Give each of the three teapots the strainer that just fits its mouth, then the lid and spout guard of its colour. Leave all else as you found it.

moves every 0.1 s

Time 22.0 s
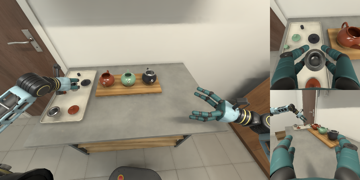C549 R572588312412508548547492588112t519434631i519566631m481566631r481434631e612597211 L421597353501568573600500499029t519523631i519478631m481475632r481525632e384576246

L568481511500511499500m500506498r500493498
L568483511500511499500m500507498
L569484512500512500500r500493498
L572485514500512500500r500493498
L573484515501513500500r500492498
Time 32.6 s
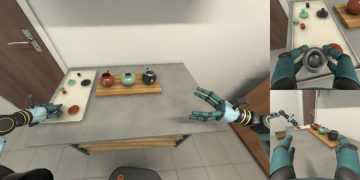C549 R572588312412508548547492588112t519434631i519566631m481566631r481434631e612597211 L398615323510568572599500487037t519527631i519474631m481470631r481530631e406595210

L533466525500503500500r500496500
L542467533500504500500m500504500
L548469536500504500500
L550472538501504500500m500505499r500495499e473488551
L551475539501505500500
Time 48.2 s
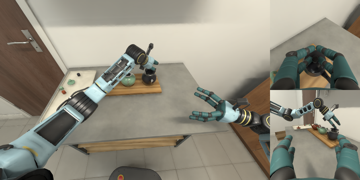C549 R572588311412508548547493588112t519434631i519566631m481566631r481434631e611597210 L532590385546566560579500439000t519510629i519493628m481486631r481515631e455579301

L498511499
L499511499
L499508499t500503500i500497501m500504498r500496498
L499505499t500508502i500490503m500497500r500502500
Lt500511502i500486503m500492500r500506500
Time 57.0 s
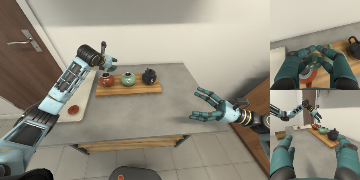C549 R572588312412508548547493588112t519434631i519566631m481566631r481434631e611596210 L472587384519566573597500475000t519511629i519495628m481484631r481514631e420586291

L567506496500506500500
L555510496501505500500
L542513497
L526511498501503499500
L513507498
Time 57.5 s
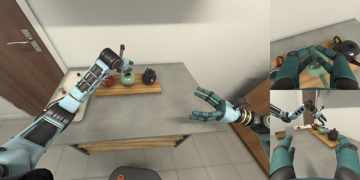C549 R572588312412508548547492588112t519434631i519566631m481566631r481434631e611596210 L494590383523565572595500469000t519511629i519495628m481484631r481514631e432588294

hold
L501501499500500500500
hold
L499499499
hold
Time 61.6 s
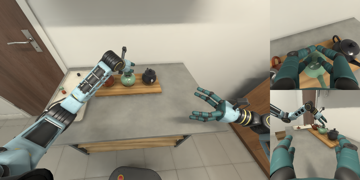C549 R572588312412508548547492588112t519434631i519566631m481566631r481434631e611597210 L495593383523565572595500469000t519511629i519495628m481484631r481514631e432588294

L499512499
L499509499t500503500i500496501m500505498r500495498
Lt500507501i500489502m500499499r500503499
Lt500510502i500484503m500494500r500508500
Lt500508501i500486502m500494500r500508500
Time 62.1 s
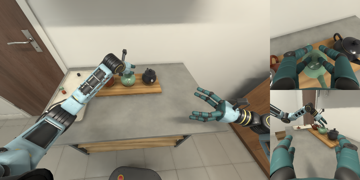C549 R572588312412508548547492588112t519434631i519566631m481566631r481434631e611597210 L495596383523566571595500469019t519519631i519484630m481481631r481518631e432589293

Lt500505501
hold
Lr500501500
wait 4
L498500499
hold
hold
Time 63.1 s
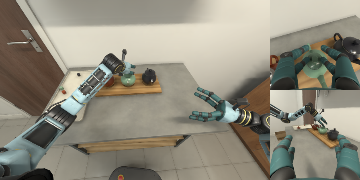C549 R572588312412508548547492588112t519434631i519566631m481566631r481434631e611597210 L495596383523566571595500469028t519522631i519478631m481478631r481522631e432589293

hold
L493491492
L485484483
L472483469499500500500
L461488458498499500500t500499500i500501500
L452495451498498500500t500496499i500506499m500505499r500494499e453507471
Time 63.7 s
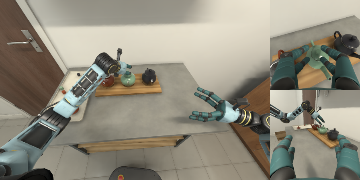C549 R572588311412508548547493588112t519434631i519566631m481566631r481434631e611597210 L490592377523566571595500469028t519522631i519478631m481478631r481522631e425590290

L448500449497497501500t500498500i500503500m500503500r500497500e449505465
L446504449497497501500t500497499i500505499m500505499r500495499e447501460
L445507450496497501500t500500501i500499500m500500501r500500501
L443509451496497501500r500501500
L442510452496497501500
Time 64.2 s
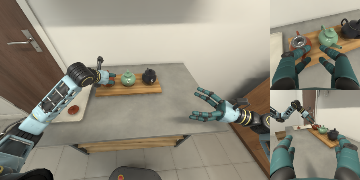C549 R572588312412508548547493588112t519434631i519566631m481566631r481434631e611597210 L467593356521569570596499473022t519519631i519481631m481481631r481519631e404591274

L441511454496497502500r500501500
L441512455496497502500t500500499
L442513457496497502500
L443514459496497501500e480487427
L441515461496497502500
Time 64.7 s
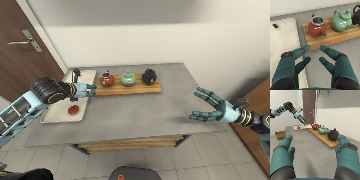C549 R572588312412508548547492588112t519434631i519566631m481566631r481434631e612597211 L444598339517572567597498477023t519519631i519480631m481480631r481519631e387582247

L438516464497497502500
L436518468497496502500
L440520473497496502500
L451521481
L464520489
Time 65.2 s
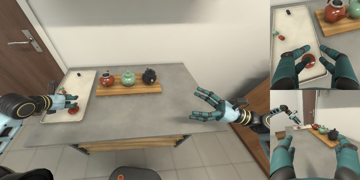C549 R572588312412508548547492588112t519434631i519566631m481566631r481434631e612597211 L422605328514575565598499480023t519519631i519480631m481480631r481520631e393589223

L478515495
L489508498499499501500
hold
hold
L499500499
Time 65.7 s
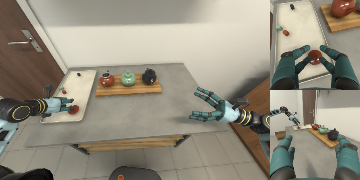C549 R572588312412508548547492588112t519434631i519566631m481566631r481434631e612597211 L416609327513575564598499481023t519519631i519480631m481480631r481520631e395589220

hold
L500502500
L501510503e498498501
L502519507500499501500
L502523507
L501522505t500496500i500504500m500506499r500495500
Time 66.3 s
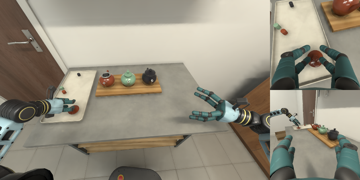C549 R572588312412508548547492588112t519434631i519566631m481566631r481434631e612597211 L417614329512576564598500482023t519519631i519480631m481480631r481520631e394589220

L501516502
L500510501t500496500i500504500m500506500
Lt500496500i500504500m500505500r500495500
Lt500496500i500504500m500499500r500501500
Li500504501r500501500
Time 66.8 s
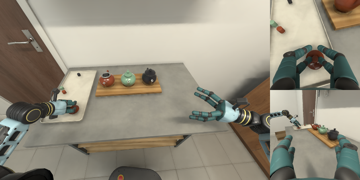C549 R572588312412508548547492588112t519434631i519566631m481566631r481434631e611597211 L417618329511576564598500482011t519513631i519486631m481485632r481516631e395590221

Lt500499499i500502499m500505498r500496498
Lt500497499i500505498m500511497r500490497
L500500499t500497499i500505497r500490497
Lt500498499
hold
L500498499
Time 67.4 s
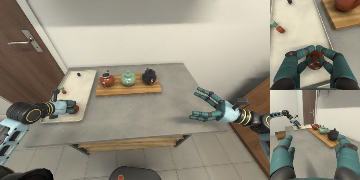C549 R572588312412508548547492588112t519434631i519566631m481566631r481434631e611597211 L417618329511576564598500482001t519509629i519492628m481486631r481515631e395590220

L500493499
L502485502
L505475506
L513469514500501499500
L522465527e479483545
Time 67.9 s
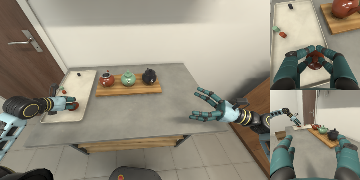C549 R572588312412508548547492588112t519434631i519566631m481566631r481434631e612597211 L419611332512576564598500482001t519509629i519492628m481486631r481515631e393589224

L531465537
L537467545
L539471547
L537474548e494469572
L535476548501499500500e512493569
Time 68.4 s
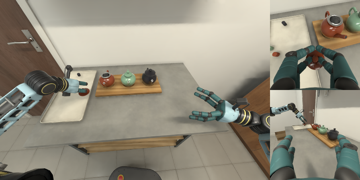C549 R572588312412508548547492588112t519434631i519566631m481566631r481434631e612597211 L432600348513576564598499481001t519509629i519492628m481486631r481515631e385577250

L537477549
L541478551501500500500
L545479552
L546481551
L544484548
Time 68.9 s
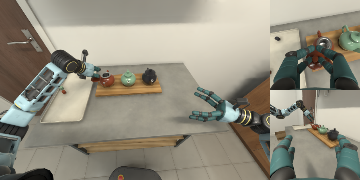C549 R572588312412508548547492588112t519434631i519566631m481566631r481434631e611596210 L449592370512576564598499482001t519509629i519492628m481486631r481515631e400582276

L539489541
L530496532
L521502521
L512503511
hold
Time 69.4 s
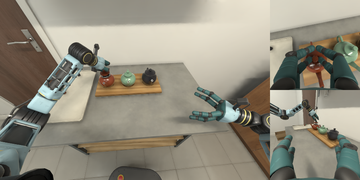C549 R572588311412508548547492588112t519434631i519566631m481566631r481434631e611597210 L458591380512576564598500482001t519509629i519492628m481486631r481515631e412582288

L502500501
hold
hold
hold
L499504499
L499509499
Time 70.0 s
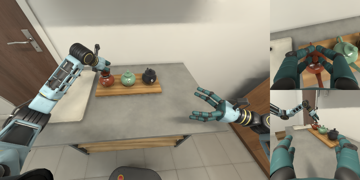C549 R572588312412508548547492588112t519434631i519566631m481566631r481434631e611597210 L459592381512575565598500482001t519509629i519492628m481486631r481515631e413582288

L499512499
L499511499
L499508499t500503501i500497501m500505498r500495498
L499505498t500509501i500490502m500498499r500501499
Lt500512502i500486503m500493500r500506500
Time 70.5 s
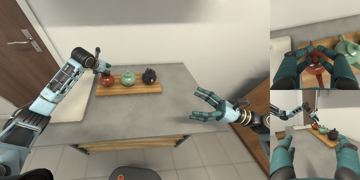C549 R572588312412508548547492588112t519434631i519566631m481566631r481434631e611597210 L458595381512575565598500482011t519515630i519487629m481484631r481517631e412584287

Lm500492500r500507500
hold
Lm500497500r500503500
hold
hold
L497487501
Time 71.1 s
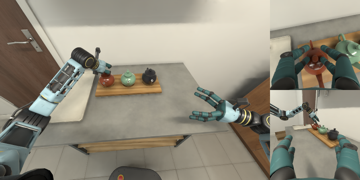C549 R572588312412508548547492588112t519434631i519566631m481566631r481434631e611597210 L458596381512575565598500482027t519522631i519478631m481478631r481523631e412584287

L491475503501499501500r500499500
L474471508502497501500e493485505
L457477514503494500500t500501500i500499500r500500501e487485500
L443491518503492500500r500501500
L436504520504491500500
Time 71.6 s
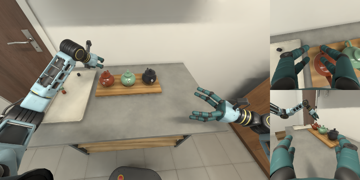C549 R572588312412508548547492588112t519434631i519566631m481566631r481434631e611597210 L445588386508574567599501488029t519522631i519478631m481478631r481523631e409580288

L434514521504491500500
L434520521504491500500
L435524521505490500500
L436527521505490500500
L437528521505490501500
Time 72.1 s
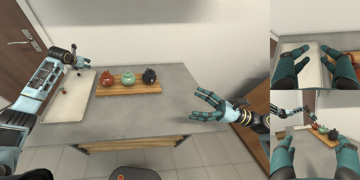C549 R572588312412508548547492588112t519434631i519566631m481566631r481434631e611597210 L420596395500570571600500500029t519523631i519478631m481478631r481523631e405580284

L439530520505491501500
L442530519504492501500e503498504
L448530518504492500500e506497507
L460528515503494500500e508497509
L472524512503495501500
